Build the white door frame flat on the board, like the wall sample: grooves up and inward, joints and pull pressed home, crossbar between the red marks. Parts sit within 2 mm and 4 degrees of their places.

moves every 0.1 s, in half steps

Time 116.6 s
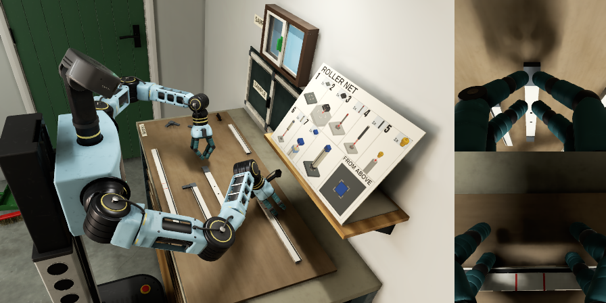C537 R551727473555582519534500406080t519452631i519548631m481548631r481452631e497682390 L484716527511595471593500536003t518510631i519491631m481490632r481509631e404663563

R411500468495500513500
R417500469495502513500e495516468
R426500471495502511500 Le502494500
R445498480
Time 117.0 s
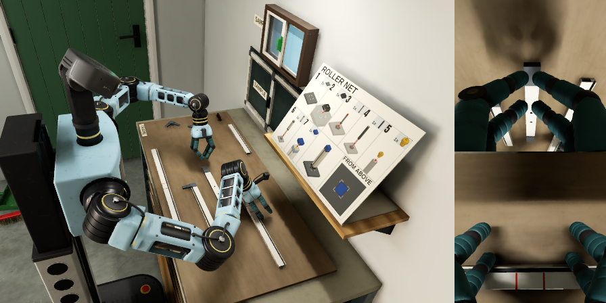C537 R538727469549585517533500406080t519452631i519548631m481548631r481452631e496684384 L484716527511595471593500536003t518510631i519491631m481490632r481509631e404663563

R464492486499500506500
R479474491
R491456496
R497450497
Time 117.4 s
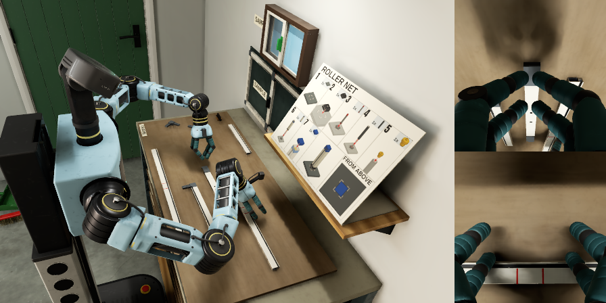C537 R534724467547586517533500406080t519452631i519548631m481548631r481452631e496684382 L484716527511595471593500536003t518510631i519491631m481490632r481509631e404662563

R498456498
R498470498
hold
hold
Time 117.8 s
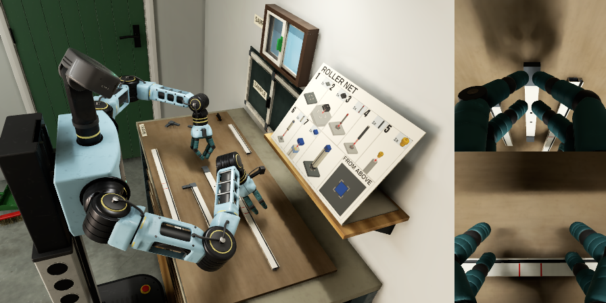C537 R534719467547587517533500406080t519452631i519548631m481548631r481452631e497682383 L484716527511595471593500536003t518510631i519491631m481490632r481509631e404662563

hold
R498498498
hold
B500501500
B500507500
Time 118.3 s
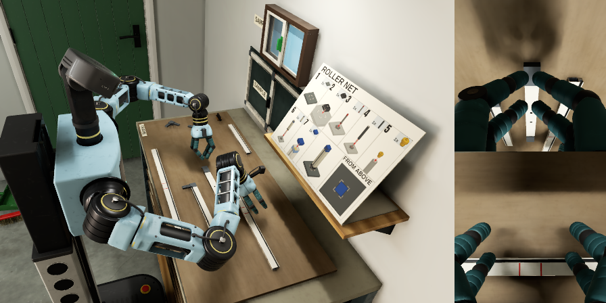C537 R534719467547587517533500406080t519452631i519548631m481548631r481452631e497682383 L484716527511595471593500536003t518510631i519491631m481490632r481509631e404662563

B500519500
B500533500
B499545500
B499553501
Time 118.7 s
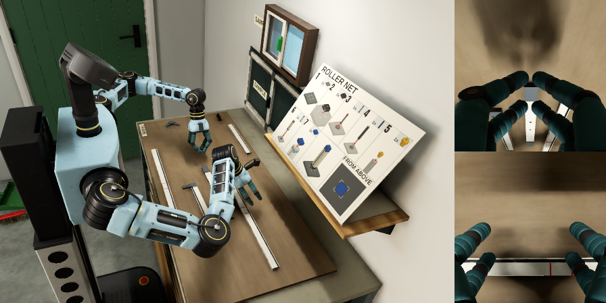C537 R529719481547587517533500406080t519452631i519548631m481548631r481452631e493682394 L479716540511595471593500536003t518510631i519491631m481490632r481509631e400662574

B499558501
B500558500
B500555500
B500549500
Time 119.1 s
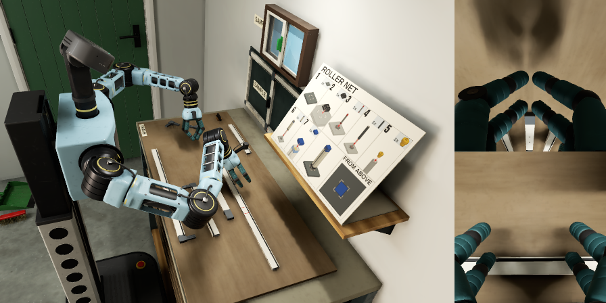C537 R521719504547587517533500406080t519452631i519548631m481548631r481452631e485682416 L471716563511595471593500536003t518510631i519491631m481490632r481509631e392662596

B499539501
B500527500
B500513500
hold
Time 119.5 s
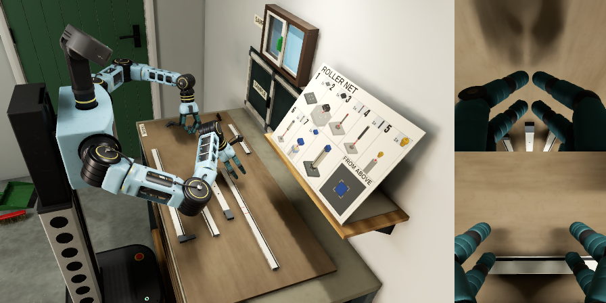C537 R517719513547587516533500406080t519452631i519548631m481548631r481452631e481682427 L467716572511595471593500536003t518510631i519491631m481490632r481509631e388662608

hold
hold
hold
hold
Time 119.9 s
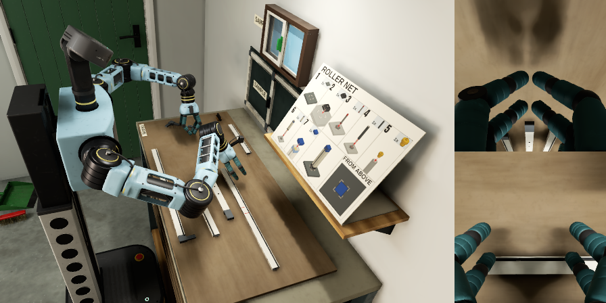C537 R517719512547587517533500406080t519452631i519548631m481548631r481452631e481682428 L468716572511595471593500536003t518510631i519491631m481490632r481509631e387662607

hold
hold
hold
L513498499506510501500t500510500i500490500m500491499r500510500
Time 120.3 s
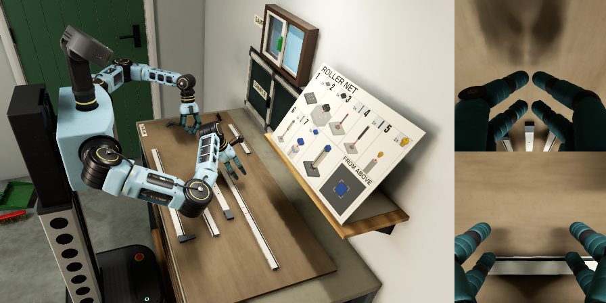C537 R517719512547587517533500406080t519452631i519548631m481548631r481452631e481682428 L468716572511595471593500536004t518510631i519490631m481490632r481509631e387662607

L532498505512522503500t500522500i500478500m500479499r500522500
L567498511523546505500t500524500i500475500m500476500r500525500
L601498516536568506500i500482500m500482500
L629498518549588503500
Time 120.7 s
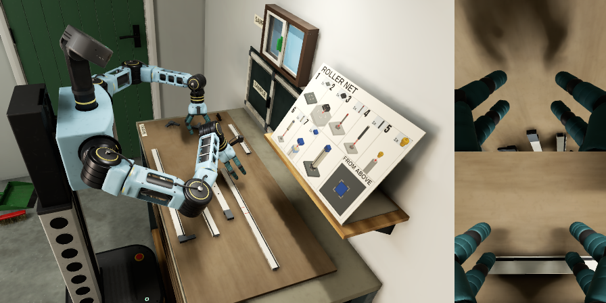C537 R517719512547587517533500406080t519452631i519548631m481548631r481452631e481682428 L478716574502598481599500512051t518534631i519467631m481467631r481533631e399663605

L647498522556602496500
L653498524560608487500
L654498526560612479500
L654502526556612469500
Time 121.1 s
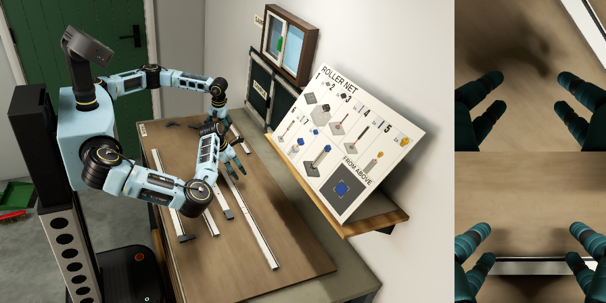C537 R517719512547587517533500406080t519452631i519548631m481548631r481452631e481682428 L502717579505599509590499456055t518536631i519465631m481465631r481535631e422661592

L654506528551612462500
L649508529544608457500
L637510530537600455500
L609506524527580461500
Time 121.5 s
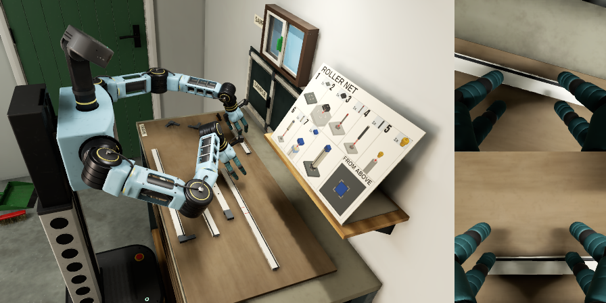C537 R517719512547587517533500406080t519452631i519548631m481548631r481452631e481682428 L525719584533592519552499415055t518536631i519465631m481465631r481536631e430661584

L578502519519560469500
L544498512511536480500
hold
hold
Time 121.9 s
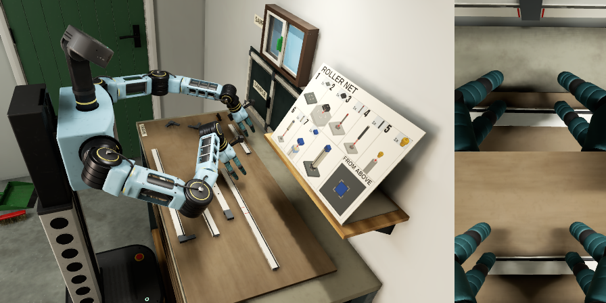C537 R517719512547587517533500406080t519452631i519548631m481548631r481452631e481682428 L533719586546587517534500406055t518536631i519465631m481465631r481536631e431663582

L500498498501502496500
hold
hold
L500514500
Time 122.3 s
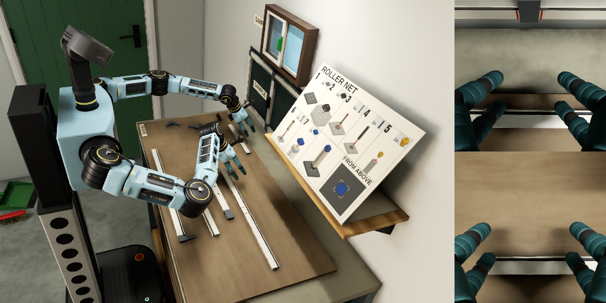C537 R517719512547587517533500406080t519452631i519548631m481548631r481452631e481682428 L533719586547587517533500406055t518536631i519465631m481465631r481536631e431664583

L500528500
L502540500
L500542500
L500536500
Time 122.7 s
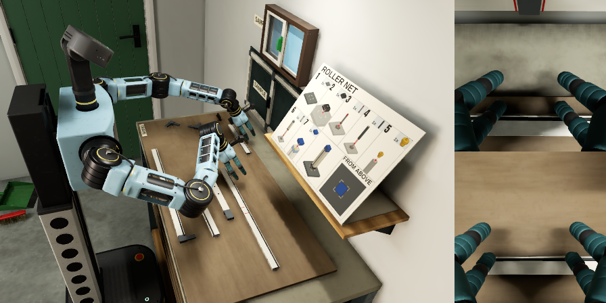C537 R517719512547587517533500406080t519452631i519548631m481548631r481452631e481682428 L534724586547587517533500406055t518536631i519465631m481465631r481536631e432666581

L498526500
L497516497
hold
L497502497
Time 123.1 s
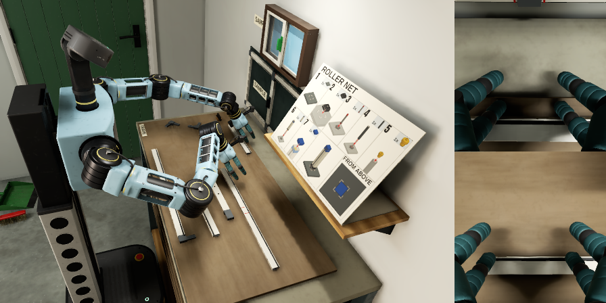C537 R517719512547587517533500406080t519452631i519548631m481548631r481452631e481682428 L534727586547587517533500406055t518536631i519465631m481465631r481536631e432667581

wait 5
L496496499
hold
hold
hold
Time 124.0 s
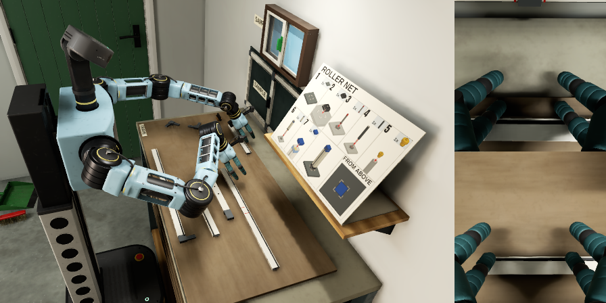C537 R517719512547587517533500406080t519452631i519548631m481548631r481452631e481682428 L534727586547587517533500406055t518536631i519465631m481465631r481536631e432667581

L489498495
L479498491
L460498485
L443498479
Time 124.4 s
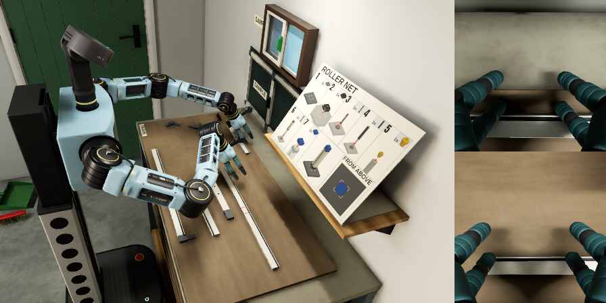C537 R518719512547587517533500406080t519452631i519548631m481548631r481452631e481682428 L531727585547586517533500406055t518536631i519465631m481465631r481536631e430667583

L426498473
L415498469e442488557
L409500466e446486551
L407500465
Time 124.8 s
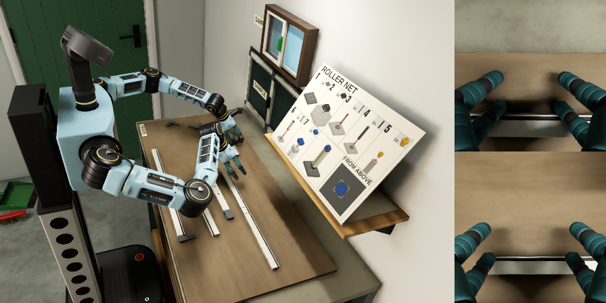C537 R517719512547587517533500406080t519452631i519548631m481548631r481452631e481682428 L518727581548586517533500406055t518536631i519465631m481465631r481536631e421666592

L408500463
L408500463
L408500463
L407500465
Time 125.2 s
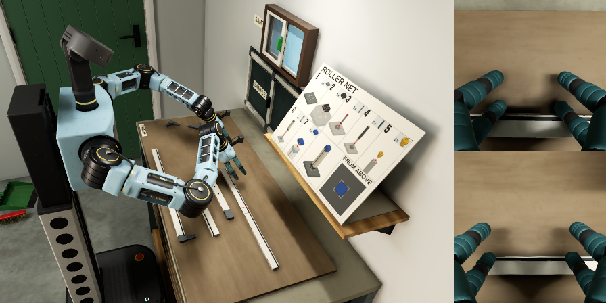C537 R517719512547587517533500406080t519452631i519548631m481548631r481452631e481682428 L504727575548586517533500406055t518536631i519465631m481465631r481536631e412664599

L407500465
L407500465
L408500463
L407500465
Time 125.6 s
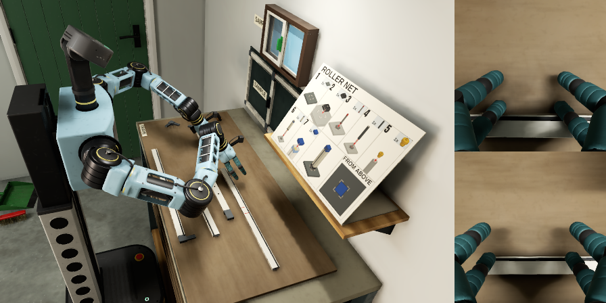C537 R517719512547587517533500406080t519452631i519548631m481548631r481452631e481682428 L490727570548586517533500406055t518536631i519465631m481465631r481536631e403664603

L409500466
L409500466
L410500464
L410500464
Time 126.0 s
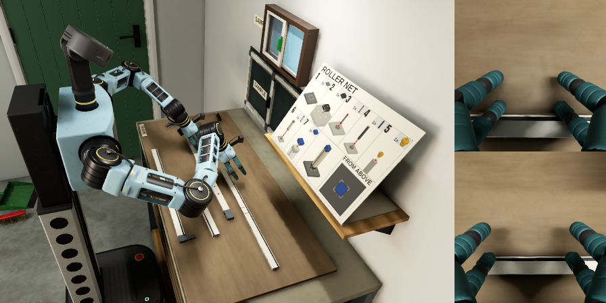C537 R517719512547587517533500406080t519452631i519548631m481548631r481452631e481682428 L477727564548586517533500406055t518536631i519465631m481465631r481536631e396665605

L415500467
L426500471e472494506
L446498478e480492506
L466492486e489494502
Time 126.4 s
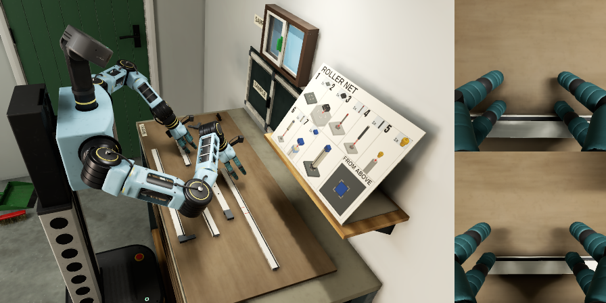C537 R517719512547587517533500406080t519452631i519548631m481548631r481452631e481682428 L466727560548586517533500406055t518536631i519465631m481465631r481536631e390664607

L481474492
L491458496
L495450497
L497456497
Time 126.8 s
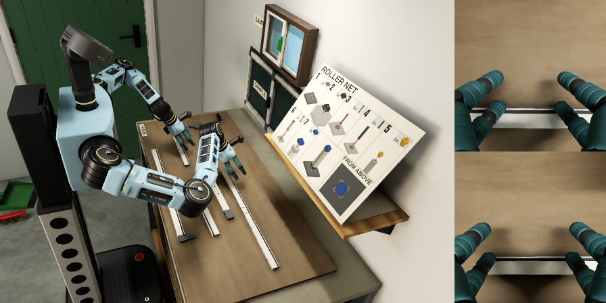C537 R517719512547587517533500406080t519452631i519548631m481548631r481452631e481682428 L464721560547586517533500406055t518536631i519465631m481465631r481536631e389663607

L498470498
hold
L500492498
hold
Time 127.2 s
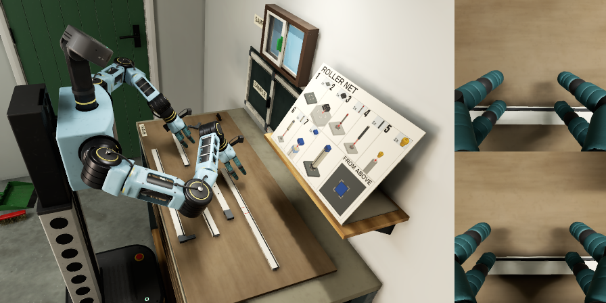C537 R517719512547587517533500406080t519452631i519548631m481548631r481452631e481682428 L464719560547587517533500406055t518536631i519465631m481465631r481536631e388662607

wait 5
L500500498
hold
hold
hold
R499498485500502500500 L501498515500504502500t500495500i500505500m500505500r500495500
R499496467500504500500 L507498534499508504500
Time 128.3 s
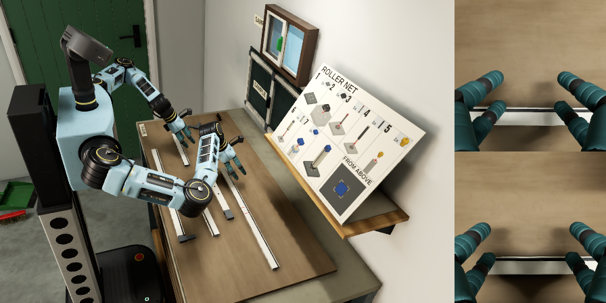C537 R517719512547587517533500406080t519452631i519548631m481548631r481452631e481682427 L465719560547587516533500406053t518535631i519465631m481465631r481535631e388662607

R499492432500510500500 L515496573498520508500t500495500i500505500m500505500r500495500
R500490400500516502500 L523496608497530512500t500495500i500505500m500505500r500495500
R501488367500520502500 L532500642497540516500t500495500i500505500m500505500r500495500
R500486344500524502500 L537504664497546516500t500499500i500502500m500502500r500498500
